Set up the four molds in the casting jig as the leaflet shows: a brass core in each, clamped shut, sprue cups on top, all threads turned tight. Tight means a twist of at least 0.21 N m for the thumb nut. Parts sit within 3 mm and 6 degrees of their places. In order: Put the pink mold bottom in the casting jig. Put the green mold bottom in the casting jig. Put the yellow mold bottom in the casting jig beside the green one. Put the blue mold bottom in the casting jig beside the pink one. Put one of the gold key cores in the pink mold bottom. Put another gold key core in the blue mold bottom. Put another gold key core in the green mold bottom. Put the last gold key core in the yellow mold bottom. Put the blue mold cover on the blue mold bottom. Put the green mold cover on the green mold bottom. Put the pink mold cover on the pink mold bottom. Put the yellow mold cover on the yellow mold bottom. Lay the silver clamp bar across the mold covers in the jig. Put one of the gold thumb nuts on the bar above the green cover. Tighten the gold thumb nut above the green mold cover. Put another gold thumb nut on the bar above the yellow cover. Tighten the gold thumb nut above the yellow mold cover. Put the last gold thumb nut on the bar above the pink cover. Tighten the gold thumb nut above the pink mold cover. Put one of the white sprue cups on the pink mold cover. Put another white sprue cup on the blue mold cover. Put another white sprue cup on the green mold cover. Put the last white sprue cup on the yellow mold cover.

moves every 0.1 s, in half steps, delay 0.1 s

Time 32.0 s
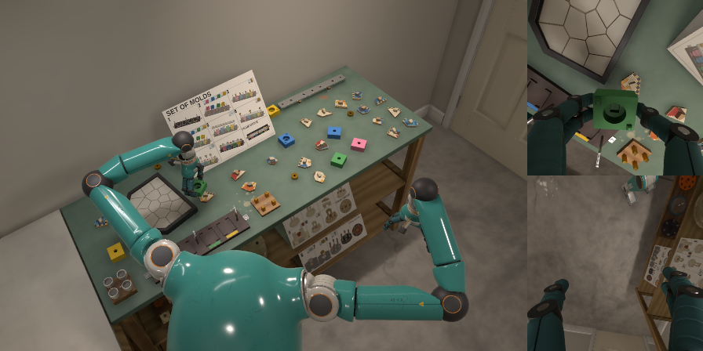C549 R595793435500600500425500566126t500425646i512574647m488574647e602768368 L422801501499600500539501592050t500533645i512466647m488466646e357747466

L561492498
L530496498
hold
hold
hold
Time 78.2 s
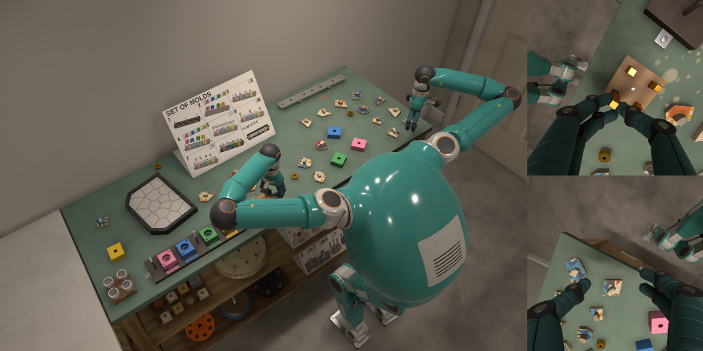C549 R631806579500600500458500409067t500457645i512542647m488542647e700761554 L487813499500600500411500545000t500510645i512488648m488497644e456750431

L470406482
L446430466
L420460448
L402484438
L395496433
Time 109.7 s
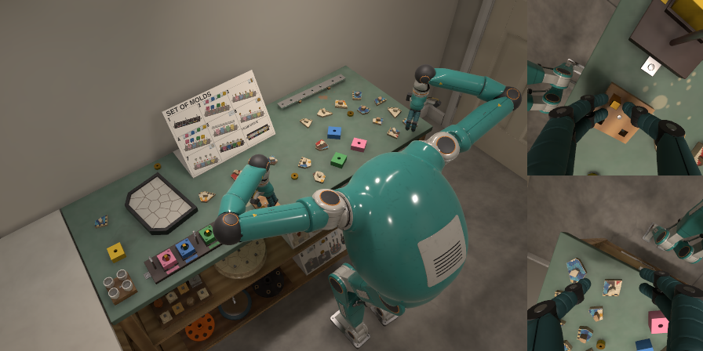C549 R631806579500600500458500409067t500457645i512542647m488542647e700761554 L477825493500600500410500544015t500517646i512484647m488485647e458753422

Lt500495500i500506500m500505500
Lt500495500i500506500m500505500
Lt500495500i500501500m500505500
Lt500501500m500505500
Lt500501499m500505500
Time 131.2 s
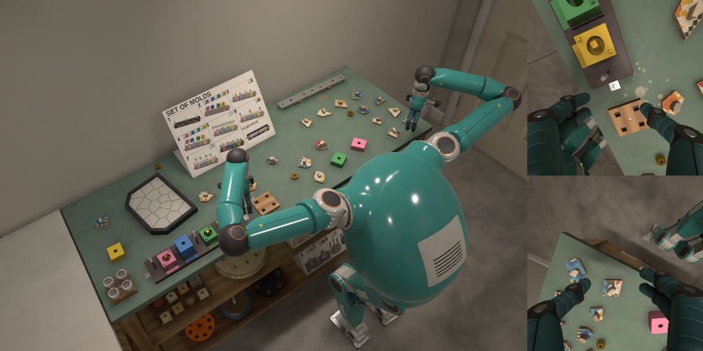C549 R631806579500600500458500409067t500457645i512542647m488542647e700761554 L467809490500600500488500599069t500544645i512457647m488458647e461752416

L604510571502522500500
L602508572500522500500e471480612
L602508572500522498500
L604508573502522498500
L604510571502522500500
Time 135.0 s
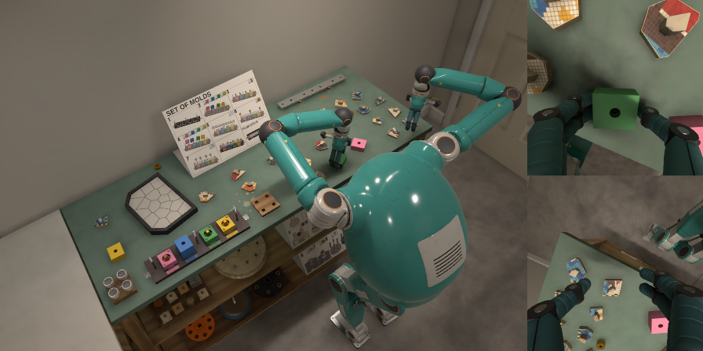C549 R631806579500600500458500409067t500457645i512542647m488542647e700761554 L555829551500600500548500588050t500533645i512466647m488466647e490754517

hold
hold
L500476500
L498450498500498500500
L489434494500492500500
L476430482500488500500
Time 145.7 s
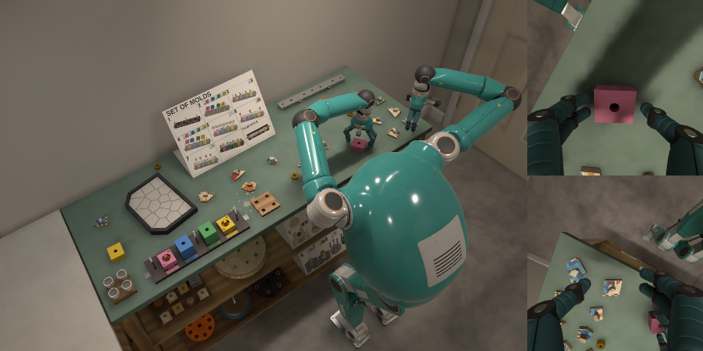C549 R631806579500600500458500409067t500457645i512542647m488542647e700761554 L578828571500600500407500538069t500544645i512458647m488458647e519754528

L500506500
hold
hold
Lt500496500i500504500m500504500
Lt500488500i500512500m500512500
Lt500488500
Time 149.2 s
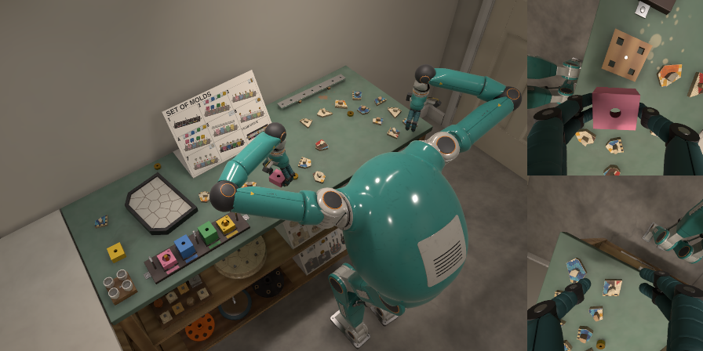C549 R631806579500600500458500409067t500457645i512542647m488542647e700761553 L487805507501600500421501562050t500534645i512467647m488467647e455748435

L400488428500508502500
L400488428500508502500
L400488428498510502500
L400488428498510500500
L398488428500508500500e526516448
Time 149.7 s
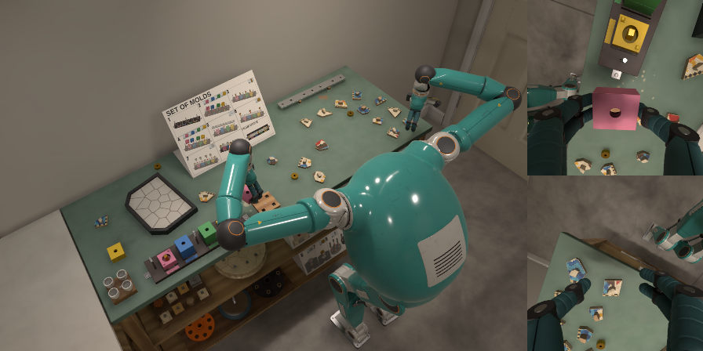C549 R631806579500600500458500409067t500457645i512542647m488542647e700761553 L459801486500600500427500568050t500534645i512467647m488467647e464752410

L400488428500508502500
L401488430500510502500
L399488430498510502500
L399488430498510502500
L398488428498508502500e498506500
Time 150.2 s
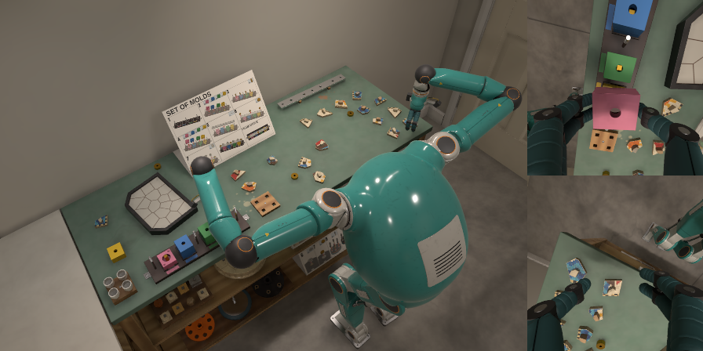C549 R631806579500600500458500409067t500457645i512542647m488542647e700761553 L431798466501600500433500574050t500534645i512467647m488467647e468754403

L398488428500508502500
L399488430500510502500
L397490431498510502500
L404500437498508502500
L418518445498508502500
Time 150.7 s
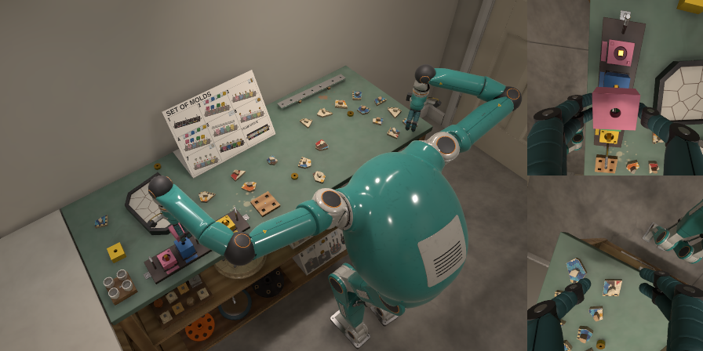C549 R631806579500600500458500409067t500457645i512542647m488542647e700761553 L403795446501600501439500579050t500534645i512467647m488467647e464754409

L442548463498508502500
L468572484498506502500
L487572496498504502500
L496556503
L498532502
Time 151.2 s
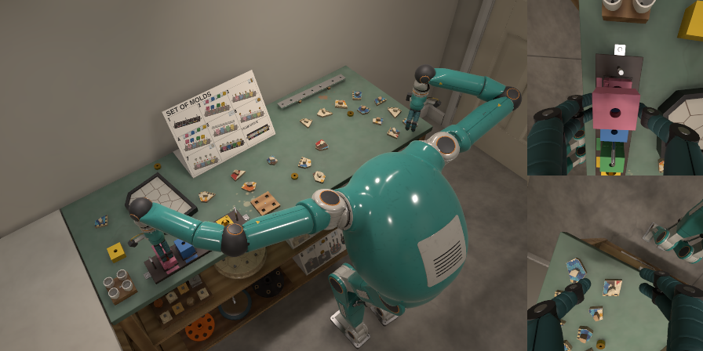C549 R631806579500600500458500409067t500457645i512542647m488542647e700761554 L392810438501600500444501583050t500534645i512467647m488467647e462754412

hold
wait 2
L500500500
hold
L500504500
L502506502500502500500
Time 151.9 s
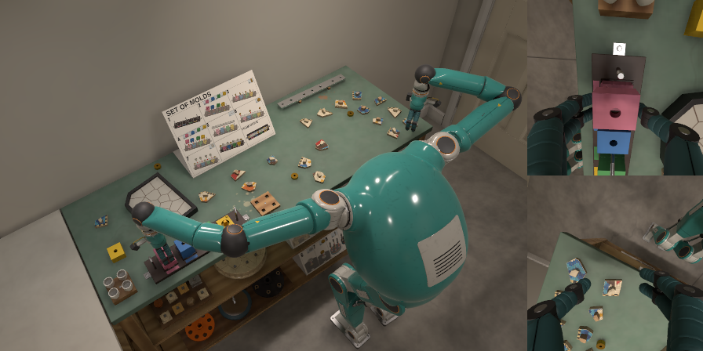C549 R631806579500600500458500409067t500457645i512542647m488542647e700761554 L392813439500600500443500582050t500534645i512467647m488467647e462754412

L502508502
L502508500498500502500
L500510500
L500508500
L500508500
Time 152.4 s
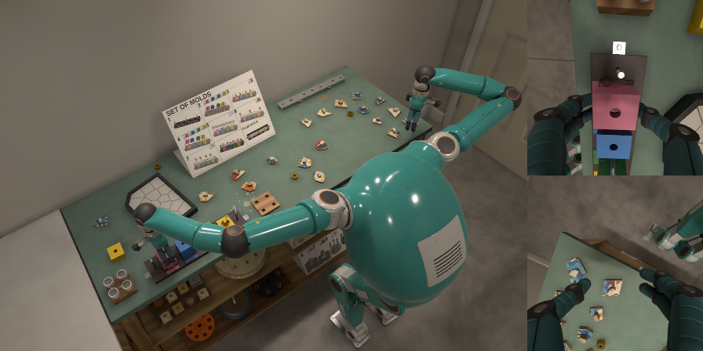C549 R631806579500600500458500409067t500457645i512542647m488542647e700761554 L392816439499600499444500583050t500534645i512467647m488467647e462754411

L500510500
L500510500
L500508500
L500508500
L500510500
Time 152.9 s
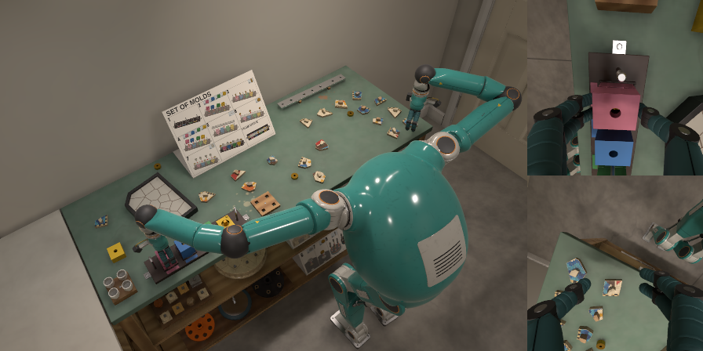C549 R631806579500600500458500409067t500457645i512542647m488542647e700761554 L392818439499600499444500583050t500534645i512467647m488467647e462755411

L500510498
L502508498
L502510498
hold
L500508498
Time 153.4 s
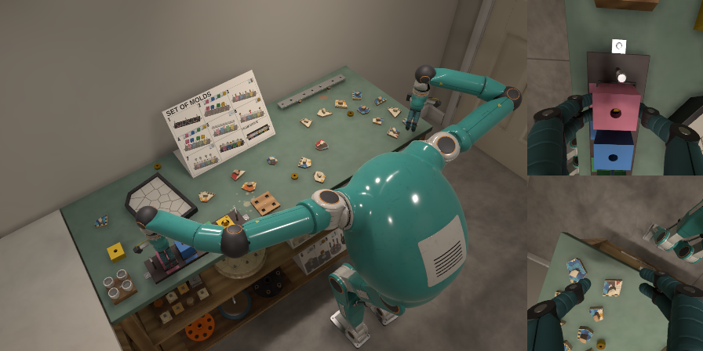C549 R631806579500600500458500409067t500457645i512542647m488542647e700761554 L392819439499600499444500583050t500535645i512467646m488467646e462755411

hold
Lt500479495i500516497m500516497
Lt500493499i500506499m500506499
L500506498t500501500i500499500m500499500
Lt500502500i500498500m500498500
Lt500503500i500497500m500497500
Lt500503500i500496500m500496500
Lt500507500i500493500m500493500
hold
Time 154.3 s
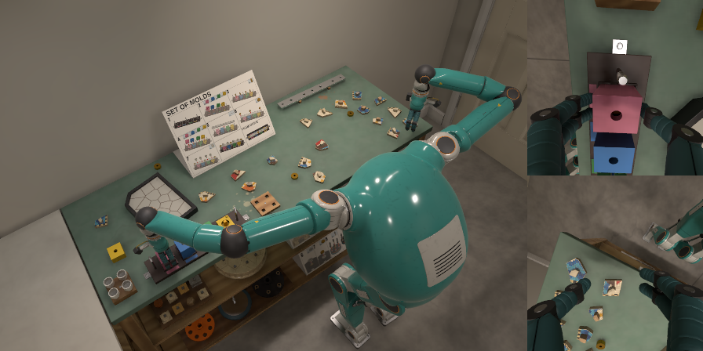C549 R631806579500600500458500409067t500457645i512542647m488542647e700761554 L392820439499600499444500583060t500540645i512463646m488463646e462755411

Lt500503500
hold
hold
L500478500i500499500
L502454502
L503432504
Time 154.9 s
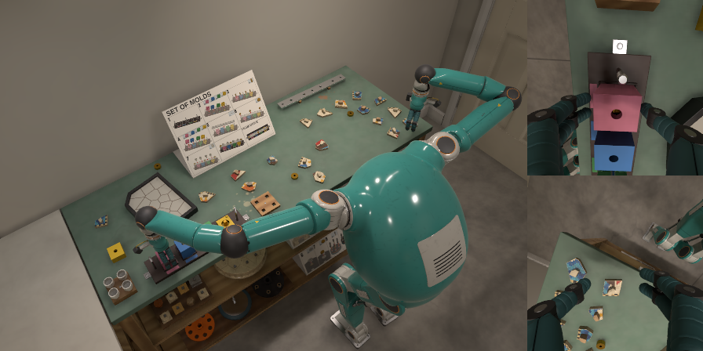C549 R631806579500600500458500409067t500457645i512542647m488542647e700761554 L392816439499600499444500583067t500543645i512459646m488459646e462754411

L505418507500502500500
L515428526
L530452547500502498500
L545478573
L554500589e498506500
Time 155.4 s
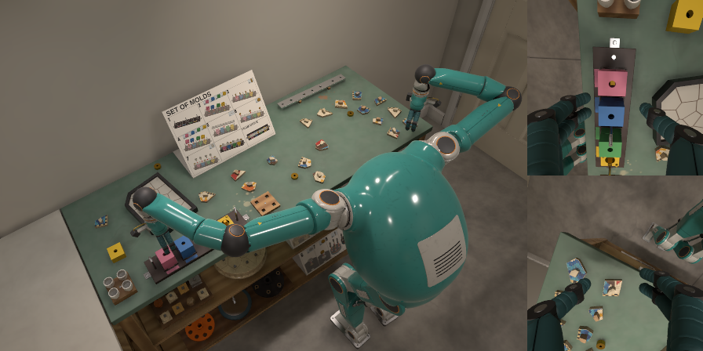C549 R631806579500600500458500409067t500457645i512542647m488542647e700761554 L397799447499600499445500584067t500543645i512458646m488459646e463753411

L560512596
L560514598502502498500
L559516594
L560516596502502498500
L559516592
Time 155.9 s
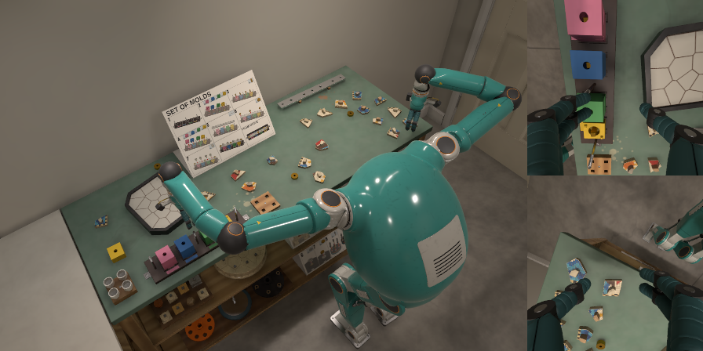C549 R631806579500600500458500409067t500457645i512542647m488542647e700761554 L414803473500600499446501584067t500543645i512458646m488459646e460753416

L556514587502502500500
L544510567
L527506544
L515504524
hold
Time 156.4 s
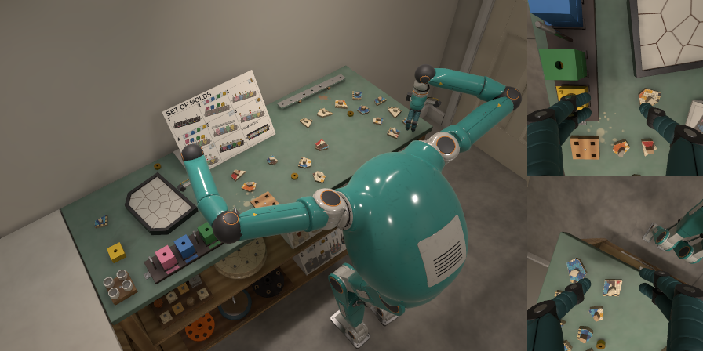C549 R631806579500600500458500409067t500457645i512542647m488542647e700761554 L426806491500600500447500585067t500543645i512458646m488459646e457753423

hold
hold
B500501500
B500504500
B500508500
B500513499
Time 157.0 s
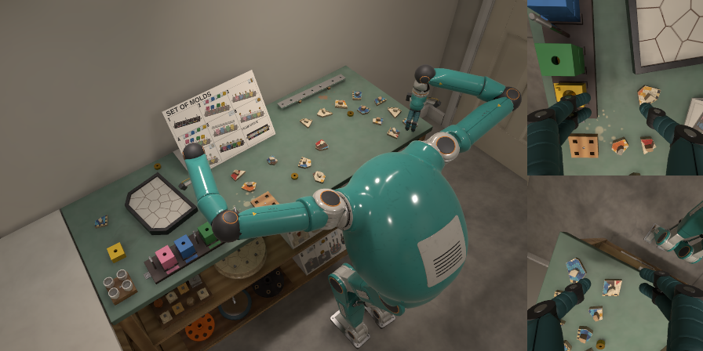C549 R630806578500600500458500409067t500457645i512542647m488542647e699761553 L425806491500600500447500585067t500543645i512458646m488459646e456753422

B500517499
B499521499
B499525499
B499528499
B500531499
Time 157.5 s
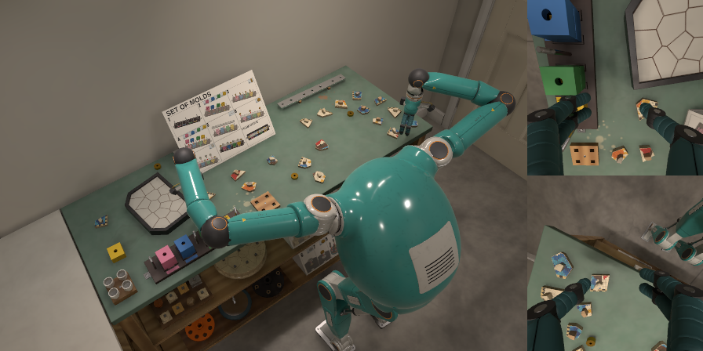C549 R621806571500600500458500409067t500457645i512542647m488542647e689761545 L416806485500600500447500585067t500543645i512458646m488459646e446753416

B500533499
B499534499
B499536499
B499536499
B499537498
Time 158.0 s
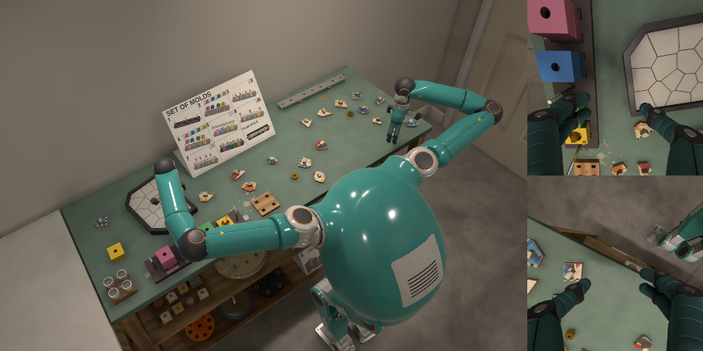C549 R606806560500600500457500410067t500457645i512542647m488542647e674761533 L401806474500600500448500585067t500543645i512458646m488459646e430753405

B500537498
B500536499
B499534499
B499533499
B499531499
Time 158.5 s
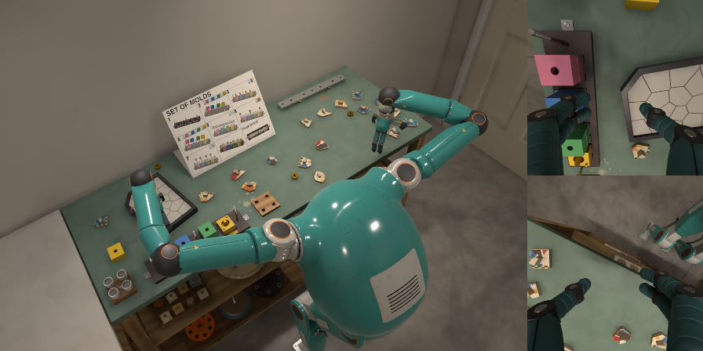C549 R591806549500600500457500410067t500457645i512542647m488542647e658761521 L385806464500600500448500585067t500543645i512458646m488459646e413753394

B500528499
L500500502 B500525499
B500521499
B500516499
B499513499
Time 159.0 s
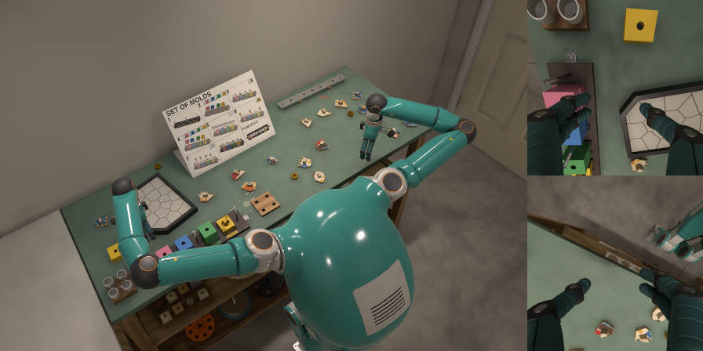C549 R579806540500600500457500410067t500457645i512542647m488542647e648761514 L373806457500600500448500586067t500543645i512458646m488459646e403753388

B499509500
hold
hold
hold
hold
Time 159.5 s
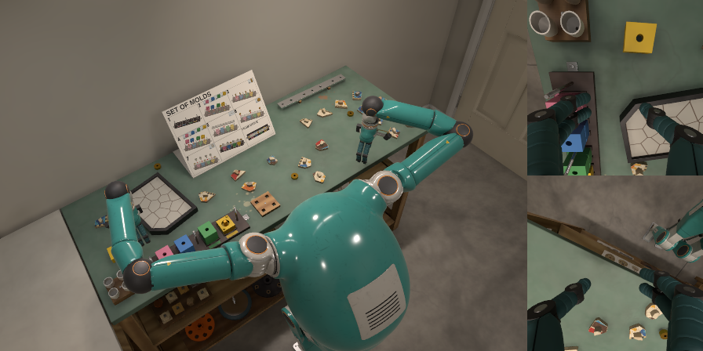C549 R577806539500600500457500410067t500457645i512542647m488542647e646761512 L371806455500600500448500586067t500543645i512458646m488459646e401753386

hold
hold
hold
L498500500i500499500m500499500
L483506497t500501500m500498500
L462516493
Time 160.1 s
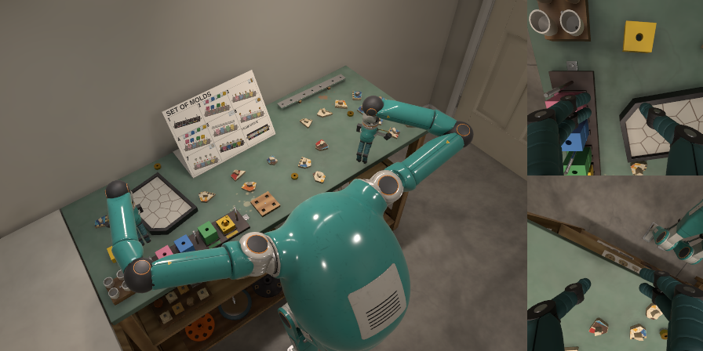C549 R577806539500600500457500410067t500457645i512542647m488542647e646761512 L370806455500600500449500586068t500543645i512458646m488458646e401753387

L437526490
L416532488500502500500
L407534486
L411534485500502502500
L430526487
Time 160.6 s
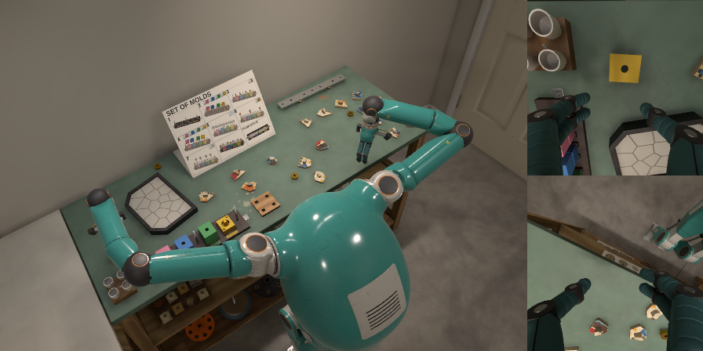C549 R577806539500600500457500410067t500457645i512542647m488542647e646761512 L350814452501600500449500586069t500544645i512458646m488457646e397756396

L452518493
L475510497
hold
hold
hold
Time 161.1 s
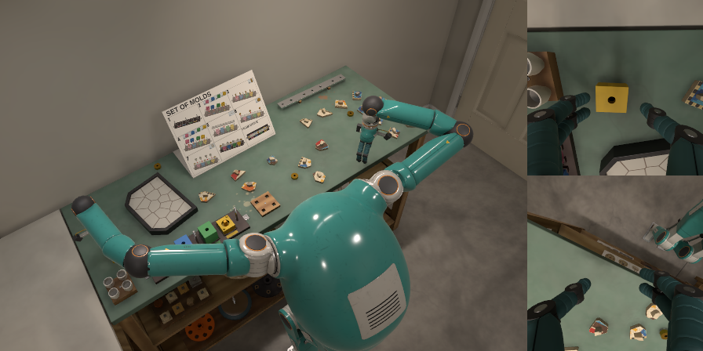C549 R577806539500600500457500410067t500457645i512542647m488542647e646761512 L341817450500600500450500586069t500544645i512458646m488457646e396758400

L504510499
L508524498
L507536496
L505542497498498500500
L504538499
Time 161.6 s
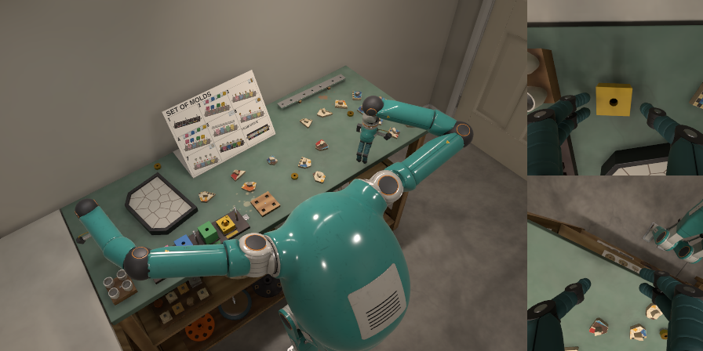C549 R577806539500600500457500410067t500457645i512542647m488542647e646761512 L342823450500600500450500586069t500544645i512458646m488457646e396759398

L502530502
L500516500
hold
L500500500
hold
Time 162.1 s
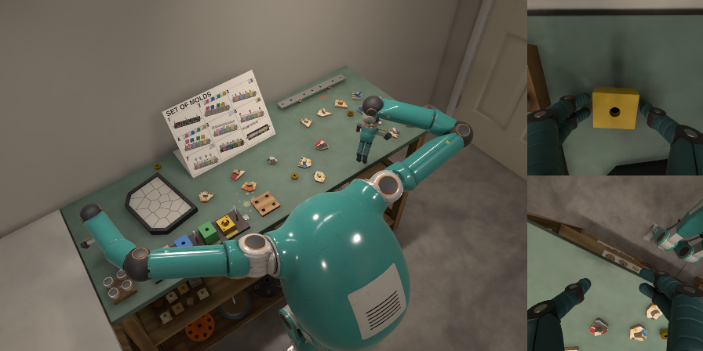C549 R577806539500600500457500410067t500457645i512542647m488542647e646761512 L343828450500600500449500586069t500544645i512458646m488457646e396760398

Lt500496500i500504500m500504500
Lt500488500i500512500m500512500
Lt500488500i500512500m500512500
Lt500488500i500512500m500512500
Lt500497500i500502500m500502500
Lt500486497i500509498m500509498
Lt500476493i500517496m500516496
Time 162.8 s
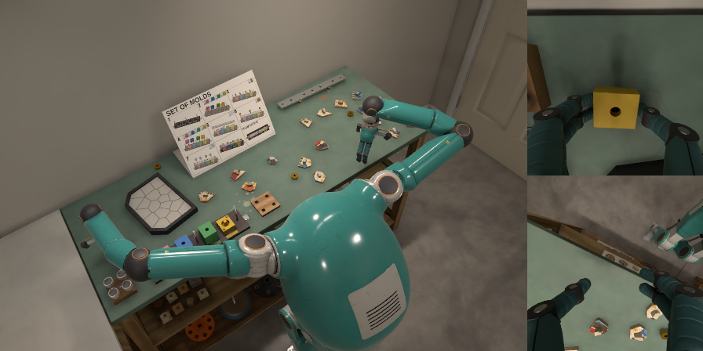C549 R577806539500600500457500410067t500457645i512542647m488542647e646761512 L343828450500600500449500586051t500535646i512466647m488466647e396760398

Lt500473491i500520495m500519495
Lt500472491i500522495m500521495
hold
hold
L500476500
L502450500
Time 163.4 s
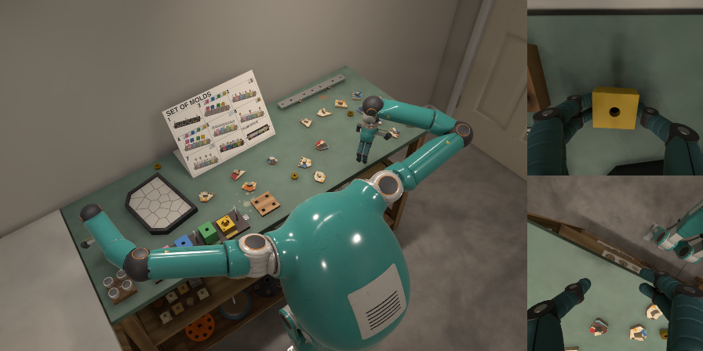C549 R577806539500600500457500410067t500457645i512542647m488542647e646761512 L343827450500600499449500586050t500533645i512466647m488466646e396759398

L515432503
L534428508
L566438515500498500500
L598456523
L616470528
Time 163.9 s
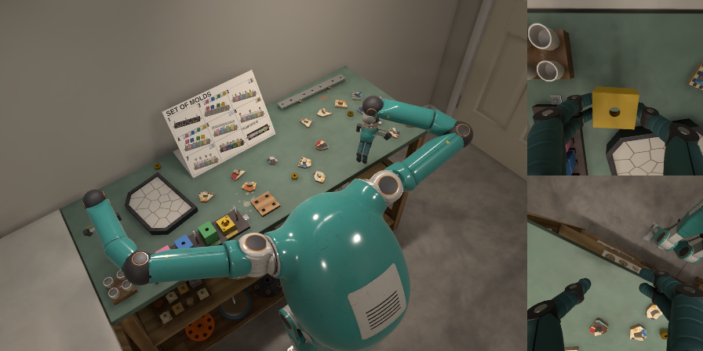C549 R577806539500600500457500410067t500457645i512542647m488542647e646761512 L357810453499600500448500586050t500533645i512466647m488466646e399755391

L620480529500498498500
L622484529
L622484527
L622482529502498498500
L622482531e499490515
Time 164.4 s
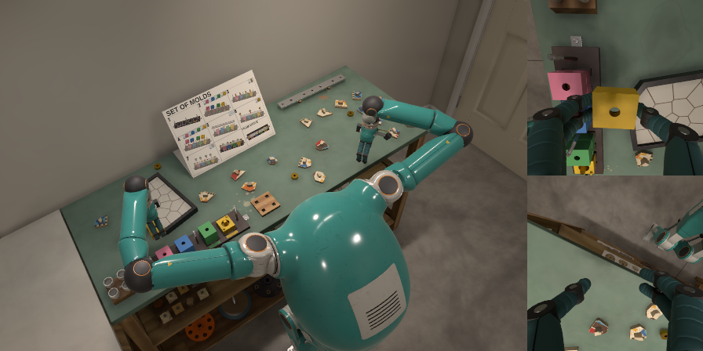C549 R577806539500600500457500410067t500457645i512542647m488542647e646761512 L390805461499600500447499585050t500533645i512466647m488466646e401753387

L622482531500498498500e495486527
L620482531e494482540
L624484528499498496500e492484551
L622484529
L618490530500498498500
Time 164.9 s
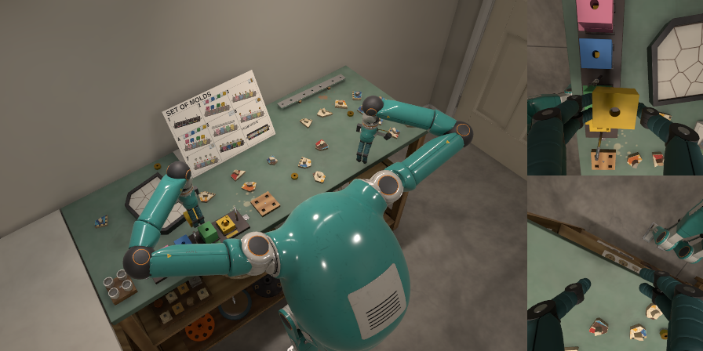C549 R577806539500600500457500410067t500457645i512542647m488542647e646761512 L424800469499600500445499584050t500533645i512466647m488466646e399748398

L609502527500498498500
L579528519
L545550511
L522560506e496510521
L507554503
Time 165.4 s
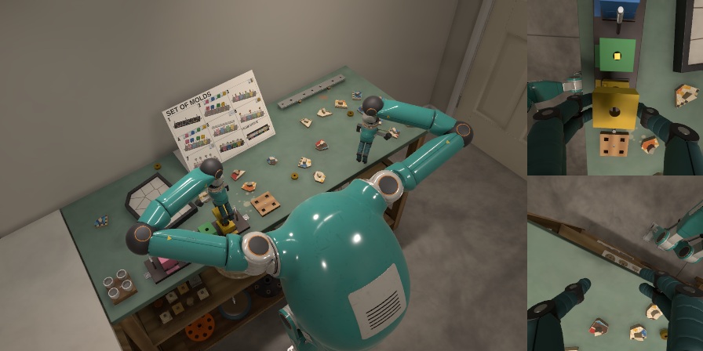C549 R577806539500600500457500410067t500457645i512542647m488542647e646761512 L443808473500600500445500583050t500533645i512466647m488466646e398748413

L500532500
hold
hold
hold
L500502500500498500500
L498506502
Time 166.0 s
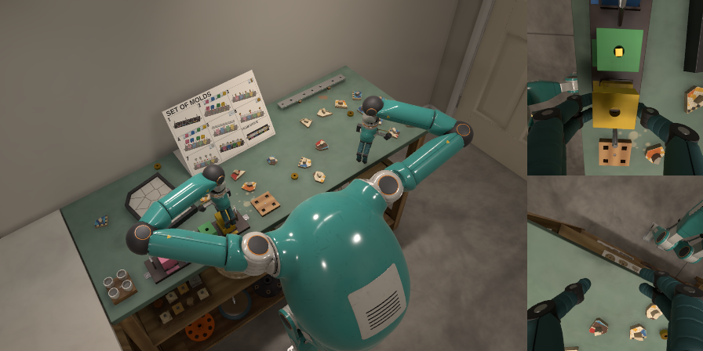C549 R577806539500600500457500410067t500457645i512542647m488542647e646761512 L443813473500600500445500583050t500533645i512466647m488466646e398749413

L498510502498498500500
L498510502
L500508500
L500508500
L500510500
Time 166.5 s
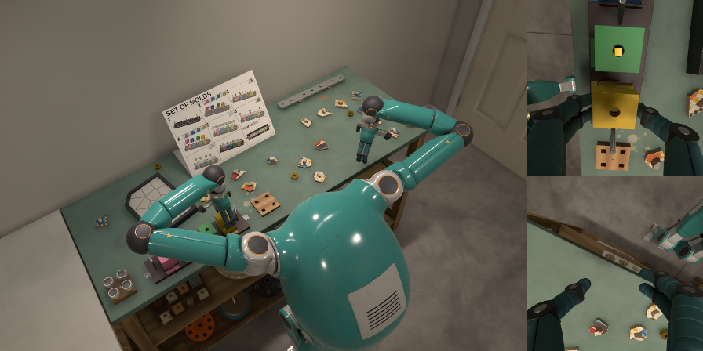C549 R577806539500600500457500410067t500457645i512542647m488542647e646761512 L442815473500600499443501582050t500533645i512466647m488466646e397750414

L500510500
L500508500
L500508500
L500510500
L500510500
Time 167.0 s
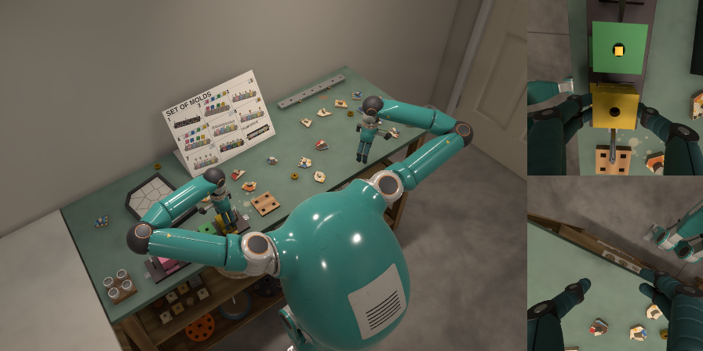C549 R577806539500600500457500410067t500457645i512542647m488542647e646761512 L442818473500600499443501582050t500533645i512466647m488466646e397751415

L500508500
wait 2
L500504500t500482496i500515497m500514497
L500502500t500496500i500504500m500504500
Lt500501500i500499500m500499500
L500502500t500502500i500498500m500498500
Lt500503500i500497500m500497500
Lt500505500i500495500m500495500
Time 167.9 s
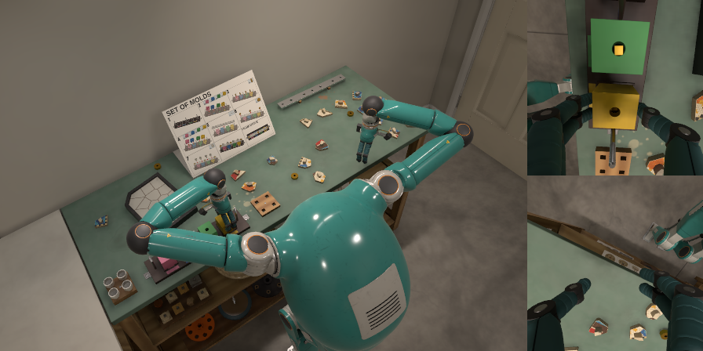C549 R577806539500600500457500410067t500457645i512542647m488542647e646761512 L442819473500600499444501583055t500536645i512464647m488464647e397752415

Lt500508500i500493500m500493500
Lt500506500i500495500m500495500
Lt500503500
hold
L500496500
